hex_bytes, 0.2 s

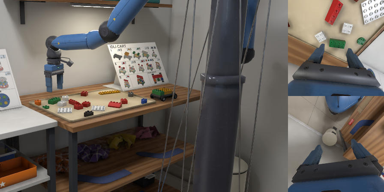R 457 342 1887, 0 100 0, -100 0 -1, 94. L -432 407 1689, 1 100 0, -41 0 -91, 71. Base. Camera 487, 1 25 97, 100 -4 0

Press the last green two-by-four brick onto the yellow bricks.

8008008008008008000007BF8338028057F97AF3D9800800800
